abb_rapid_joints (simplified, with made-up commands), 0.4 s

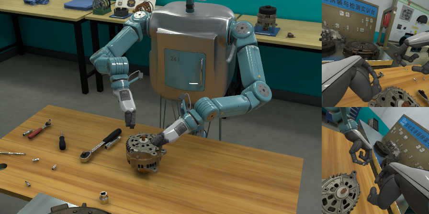R joints 78 14 -56 72 55 -73 9, 631 -39 232, 0 0 -100, 79 61 0, 5, tips 18 32 107, 18 62 108, 6 43 74. L joints 57 26 -46 78 66 -43 45, 640 55 194, -2 -78 -63, -100 2 0, 0, tips 17 -38 106, 19 -51 108, 6 -45 63. Torso joints 287. Base. Camera 1671 512 958, -81 -33 -48, -38 93 -1
T_ROB_R: MoveAbsJ [77.9,14.4,-56.0,72.3,55.0,-72.8,9.4], v10, fine, tool0;
T_ROB_R: g_MoveTo 5.3;
T_ROB_R: Set_thumb [18.1,32.3,106.7];
T_ROB_R: Set_index [18.2,61.9,108.0];
T_ROB_R: Set_middle [6.0,43.3,73.8];
T_ROB_L: MoveAbsJ [57.4,26.0,-46.0,78.2,66.5,-43.2,44.8], v10, fine, tool0;
T_ROB_L: g_MoveTo 0.0;
T_ROB_L: Set_thumb [17.3,-38.5,105.6];
T_ROB_L: Set_index [19.2,-51.0,107.7];
T_ROB_L: Set_middle [6.3,-45.3,62.5];
Set_torso [287.4];
Set_base [0.0,0.0,0.0];

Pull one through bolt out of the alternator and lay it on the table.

T_ROB_R: MoveAbsJ [77.0,9.8,-59.1,75.9,40.7,-78.4,34.1], v80, fine, tool0;
T_ROB_R: g_MoveTo 5.6;
T_ROB_R: Set_thumb [18.2,32.2,106.8];
T_ROB_R: Set_index [18.1,62.1,108.0];
T_ROB_R: Set_middle [5.7,43.0,73.6];
T_ROB_L: MoveAbsJ [59.9,30.6,-50.7,79.8,57.0,-50.8,44.9], v200, fine, tool0;
T_ROB_L: Set_thumb [19.3,-47.9,101.0];
T_ROB_L: Set_index [21.3,-41.7,101.2];
T_ROB_L: Set_middle [6.3,-45.4,62.6];
Set_base [-0.1,0.0,0.0];
